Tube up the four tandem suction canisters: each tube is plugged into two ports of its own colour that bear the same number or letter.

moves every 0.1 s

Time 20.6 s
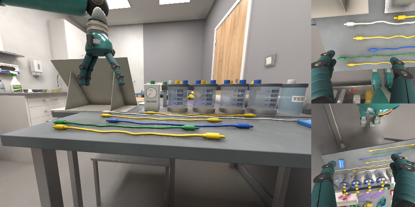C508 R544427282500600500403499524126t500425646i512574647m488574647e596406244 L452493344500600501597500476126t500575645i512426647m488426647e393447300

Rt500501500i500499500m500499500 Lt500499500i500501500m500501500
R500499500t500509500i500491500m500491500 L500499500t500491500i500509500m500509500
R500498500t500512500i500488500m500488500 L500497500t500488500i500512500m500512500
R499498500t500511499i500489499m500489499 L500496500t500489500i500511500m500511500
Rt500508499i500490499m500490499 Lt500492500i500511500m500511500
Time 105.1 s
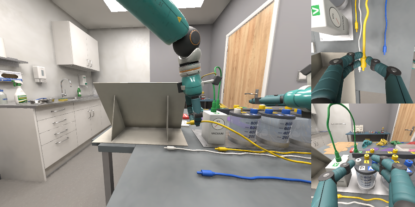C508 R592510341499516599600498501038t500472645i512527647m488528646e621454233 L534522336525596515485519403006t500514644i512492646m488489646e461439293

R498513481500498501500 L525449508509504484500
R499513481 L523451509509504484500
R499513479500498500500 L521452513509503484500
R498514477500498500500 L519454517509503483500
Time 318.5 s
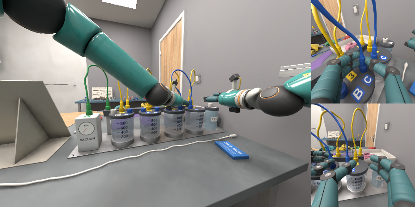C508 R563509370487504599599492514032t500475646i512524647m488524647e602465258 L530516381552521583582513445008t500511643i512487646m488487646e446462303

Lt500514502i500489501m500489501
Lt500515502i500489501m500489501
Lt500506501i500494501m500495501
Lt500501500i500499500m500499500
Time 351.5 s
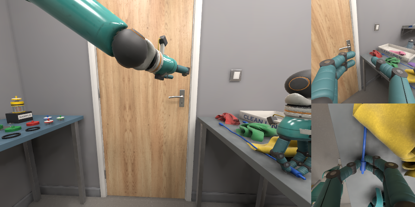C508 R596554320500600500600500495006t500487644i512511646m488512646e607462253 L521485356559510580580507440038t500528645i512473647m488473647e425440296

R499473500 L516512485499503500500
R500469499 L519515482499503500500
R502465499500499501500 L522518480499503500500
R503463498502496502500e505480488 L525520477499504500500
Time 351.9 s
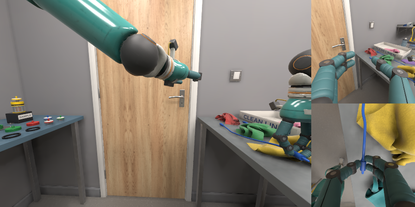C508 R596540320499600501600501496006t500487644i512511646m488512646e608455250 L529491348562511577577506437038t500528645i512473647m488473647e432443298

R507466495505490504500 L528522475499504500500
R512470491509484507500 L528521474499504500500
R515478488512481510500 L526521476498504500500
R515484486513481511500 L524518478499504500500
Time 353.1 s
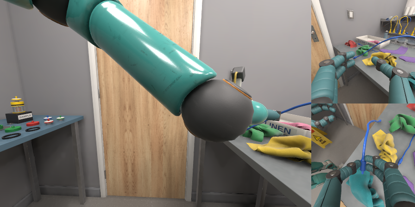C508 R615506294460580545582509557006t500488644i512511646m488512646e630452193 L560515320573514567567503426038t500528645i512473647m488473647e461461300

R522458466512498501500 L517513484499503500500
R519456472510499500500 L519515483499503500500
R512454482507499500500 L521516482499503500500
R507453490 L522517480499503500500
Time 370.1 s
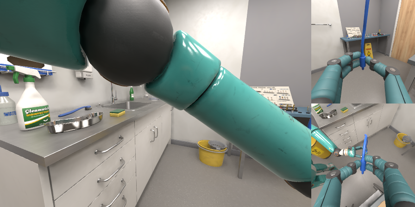C508 R624461280458571557581500559006t500488644i512511646m488512646e628449184 L602530318580503559559509420007t500512644i512488646m488487646e494487285

B430502522
B429503522
B428503522
B427502522
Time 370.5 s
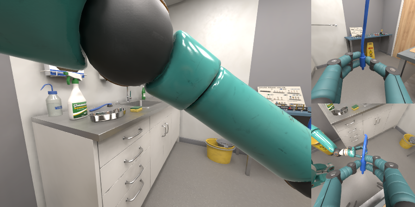C508 R624461280458571557581500559006t500488644i512511646m488512646e629449184 L602530318580503559559509420007t500512644i512488646m488487646e494487285

L500500500 B427502522
B427502522
B428503522
B430503521
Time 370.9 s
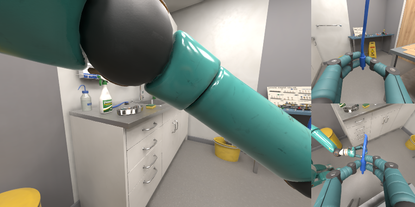C508 R624461280458571557581500559006t500488644i512511646m488512646e629449184 L602530318580503559559509420007t500512644i512488646m488487646e494487286

B432502521
B434502520
B437502519
B440502518
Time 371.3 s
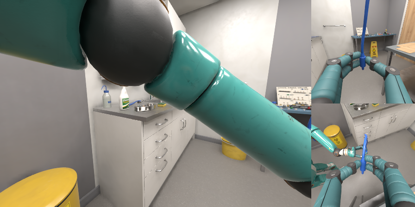C508 R624461280458571557581500559006t500488644i512511646m488512646e628449184 L602530318580503559559509420007t500512644i512488646m488487646e494487285

B443502518
B447502517
B452502515
B456502513
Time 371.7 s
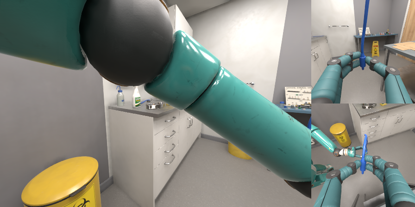C508 R624461280458571557581500559006t500488644i512511646m488512646e628449183 L602530318580503559559509420007t500512644i512488646m488487646e493487284

B461502512
B466502510
B471501509
B477501507
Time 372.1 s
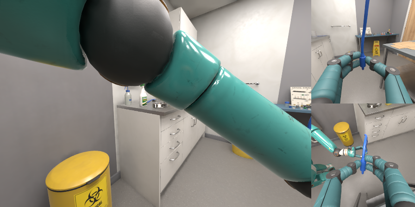C508 R624461280458571557581500559006t500488644i512511646m488512646e628449182 L602530318580503559559509420007t500512644i512488646m488487646e493487283

B483501505
B488501503
hold
B497499501
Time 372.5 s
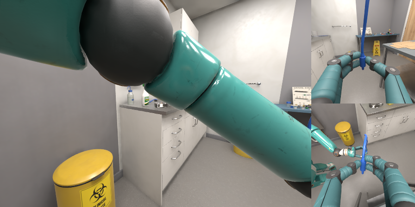C508 R624461280458571557581500559006t500488644i512511646m488512646e628449182 L602530318580503559559509420007t500512644i512488646m488487646e492487282

B494498500
B488497500
B482496499
B476494499
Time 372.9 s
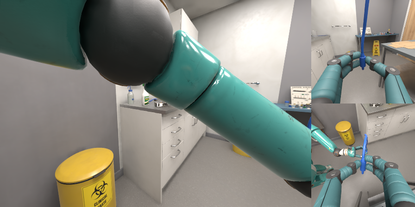C508 R624461280458571557581500559006t500488644i512511646m488512646e628449183 L602530318580503559559509420007t500512644i512488646m488487646e492487283

B471493499
B466491499
B461490499
B456489499
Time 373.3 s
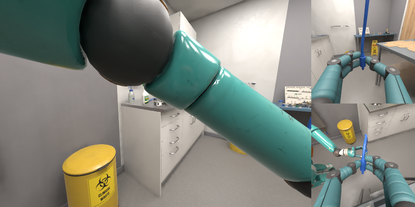C508 R624461280458571557581501559006t500488644i512511646m488512646e627449183 L602530318580503559559509420007t500512644i512488646m488487646e492487284

B451488499
B447487498
B444486498
B441485498
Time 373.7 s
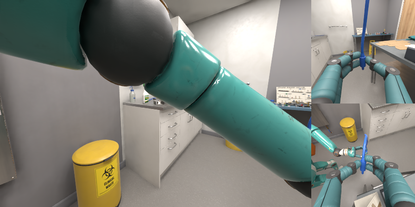C508 R624461280458571557581500559006t500488644i512511646m488512646e627449185 L602530318580503559559509420007t500512644i512488646m488487646e492487285

B438484498
B435483498
B432483498
B431483498
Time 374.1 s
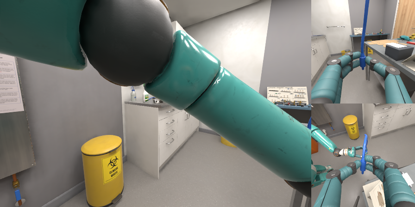C508 R624461280458571557581500559006t500488644i512511646m488512646e627449185 L602530318580503559559509420007t500512644i512488646m488487646e492487286

B430482498
B430482498
B430482498
B430482498
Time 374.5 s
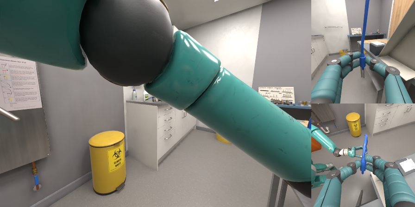C508 R624461280458571557581500559006t500488644i512511646m488512646e627449185 L602530318580503559559509420007t500512644i512488646m488487646e492487286

B430483498
B431483498
B434483498
B436484498
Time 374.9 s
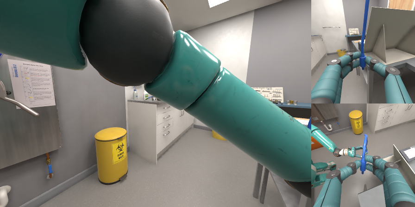C508 R624461280458570557581500559006t500488644i512511646m488512646e627449185 L602530318580503559559509420007t500512644i512488646m488487646e492487285

B438485498
B441485498
B446486498
B450487498
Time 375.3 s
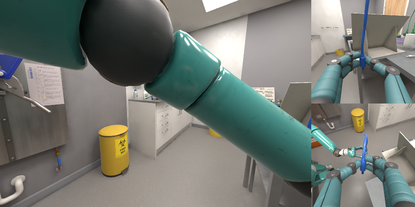C508 R624461280458570557581500559006t500488644i512511646m488512646e627449185 L602530318580503559559509420007t500512644i512488646m488487646e492487285

B454488498
B458490499
B462491499
B468492499
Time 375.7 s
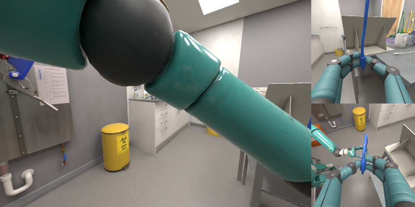C508 R624461280458570557581500559006t500488644i512511646m488512646e628449184 L602530318580503559559509420007t500512644i512488646m488487646e492487284

B473493499
B479494499
B485496500
B490498500
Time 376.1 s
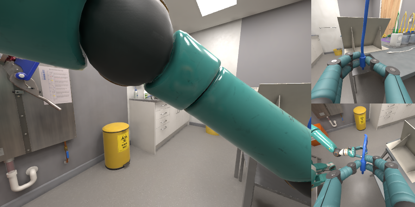C508 R624461280458570557581500559006t500488644i512511646m488512646e627449182 L602530318580503559559509420007t500512644i512488646m488487646e492487283

hold
hold
hold
hold
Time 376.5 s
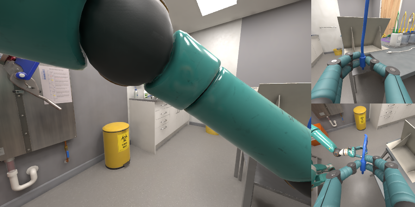C508 R624461280458571557581500559006t500488644i512511646m488512646e627449181 L602530318580503559559509420007t500512644i512488646m488487646e492487281

hold
hold
hold
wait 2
B500499499
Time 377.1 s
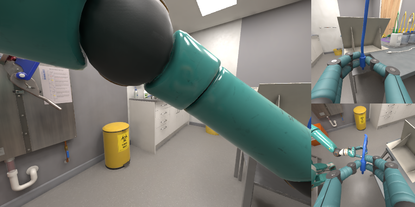C508 R624461280458571557581500559006t500488644i512511646m488512646e627449181 L602530318580503559559509420007t500512644i512488646m488487646e492487282

B501497499
B502495498
B503493496
B504490495
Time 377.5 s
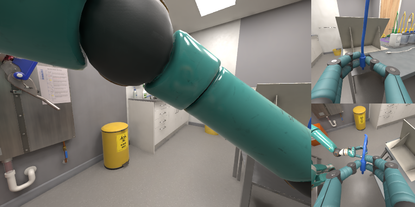C508 R624461280458571557581500559006t500488644i512511646m488512646e627449181 L602530318580503559559509420007t500512644i512488646m488487646e492487282

B505488494
B506486493
B506484492
B507482491
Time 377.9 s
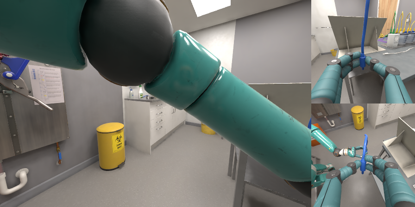C508 R624461280458571557581500559006t500488644i512511646m488512646e628449181 L602530318580503559559509420007t500512644i512488646m488487646e492487282

B508480490
B509478489
B509476488
B510474487
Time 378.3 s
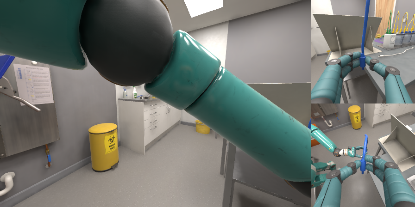C508 R624461280458571557581500559006t500488644i512511646m488512646e628449181 L602530318580503559559509420007t500512644i512488646m488487646e492487282

B511472486
B511471485
B512470485
B512468484
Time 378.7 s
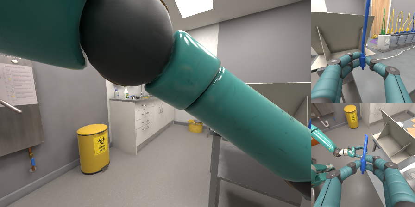C508 R624461280458571557581500559006t500488644i512511646m488512646e627449181 L602530318580503559559509420007t500512644i512488646m488487646e492487282

B513467483
B513466482
B514464482
B514463482
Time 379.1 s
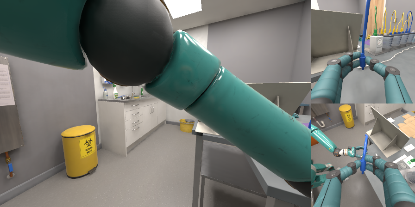C508 R624461280458571557581500559006t500488644i512511646m488512646e628449181 L602530318580503559559509420007t500512644i512488646m488487646e492487282

B514462482
B514462481
B515462480
B515461480
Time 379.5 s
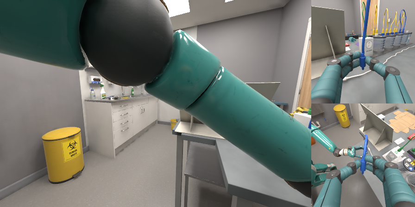C508 R624461280458571557581500559006t500488644i512511646m488512646e627449181 L602530318580503559559509420007t500512644i512488646m488487646e492487282

B515460480
B515460480
B516459480
B516459480
